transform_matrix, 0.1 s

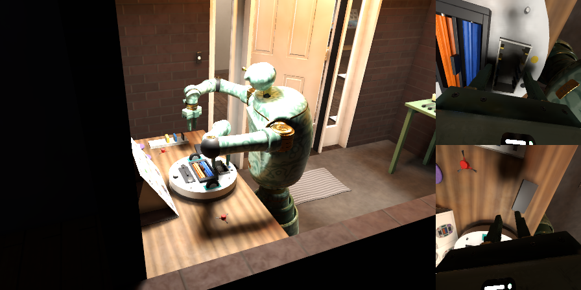R 450 -263 177, 1 0 -100, -77 -63 -1, 28. L 316 19 95, -1 1 -100, -97 -25 0, 68. Base. Camera 537 1465 1022, -12 -87 -49, -99 12 3
right matrix: 0.633 -0.774 0.009 0.450 -0.774 -0.633 0.002 -0.263 0.004 -0.008 -1.000 0.177; gripper: 0.028
left matrix: 0.252 -0.968 -0.006 0.316 -0.968 -0.252 0.006 0.019 -0.007 0.005 -1.000 0.095; gripper: 0.068
base: 0.000 0.000 0.000

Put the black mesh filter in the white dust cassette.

right matrix: 0.551 -0.834 0.007 0.462 -0.834 -0.551 0.002 -0.304 0.002 -0.007 -1.000 0.159; gripper: 0.024
left matrix: 0.252 -0.968 -0.007 0.322 -0.968 -0.252 0.007 0.028 -0.009 0.005 -1.000 0.130
